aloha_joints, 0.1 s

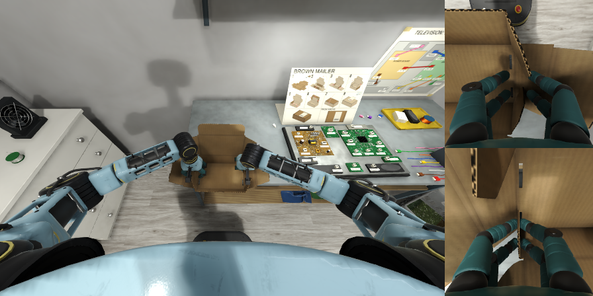R joints 34 33 -68 106 25 -82 -23, 446 -101 43, 34 -1 -94, 3 100 0, 0, tips 19 -6 130, 19 6 131, -19 7 130, -19 -6 130. L joints 40 35 -68 101 50 -87 -32, 409 123 40, 0 0 -100, 3 100 0, 27, tips 18 21 131, 19 -22 131, -19 -22 131, -19 22 131. Torso joints 760. Base. Head 0 56. Camera 124 0 668, 56 0 -83, 0 -100 0
[0.702, 0.613, -1.192, 1.770, 0.865, -1.525, -0.562, 0.24, 0.018, 0.021, 0.131, 0.019, -0.022, 0.131, -0.019, -0.022, 0.131, -0.019, 0.022, 0.131, 0.599, 0.574, -1.184, 1.850, 0.442, -1.426, -0.407, 0.00, 0.019, -0.006, 0.130, 0.019, 0.006, 0.131, -0.019, 0.007, 0.130, -0.019, -0.006, 0.130, 0.760, 0.000, 0.000, 0.000, -0.002, 0.980]

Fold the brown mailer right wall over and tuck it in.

[0.703, 0.594, -1.198, 1.758, 0.858, -1.526, -0.555, 0.17, 0.018, 0.016, 0.131, 0.019, -0.018, 0.131, -0.019, -0.017, 0.131, -0.019, 0.017, 0.131, 0.599, 0.574, -1.184, 1.850, 0.439, -1.425, -0.406, 0.00, 0.019, 0.014, 0.119, 0.019, -0.027, 0.107, -0.019, -0.022, 0.111, -0.019, 0.025, 0.108, 0.760, 0.000, 0.000, 0.001, -0.005, 0.979]
